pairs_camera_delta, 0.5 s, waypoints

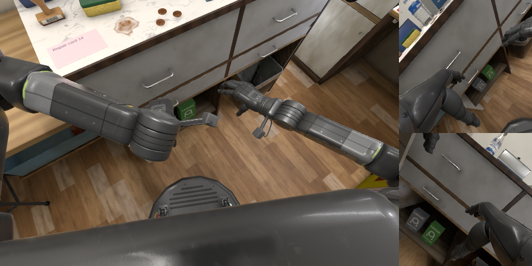R 115 -118 655, -37 1 93, -61 -75 -23, 96, tips 15 -12 123, 21 103 125, 4 107 125, -12 107 121, -28 103 103. L -86 -25 508, -2 36 93, 22 91 -35, 96, tips 15 12 123, 21 -106 124, 4 -106 126, -13 -107 122, -28 -104 102. Base. Head -8 60. Camera 1246, 2 -36 -93

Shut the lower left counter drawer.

R: position x=+18 y=+2 z=-22 rotation rx=-2.4 ry=+2.5 rz=-0.7 thumb thumb_x=+0 thumb_y=+0 thumb_z=+0 index index_x=+0 index_y=+3 index_z=-1 middle middle_x=+0 middle_y=+1 middle_z=+0 ring ring_x=+0 ring_y=+0 ring_z=+0 little little_x=+0 little_y=+1 little_z=+0 | L: position x=+0 y=+0 z=+0 thumb thumb_x=+0 thumb_y=-1 thumb_z=+1 index index_x=+0 index_y=+0 index_z=+1 middle middle_x=+0 middle_y=+0 middle_z=+0 ring ring_x=+0 ring_y=+0 ring_z=+0 little little_x=+1 little_y=+0 little_z=+0 | base forward=+0 left=+0 turn_left=+0.0
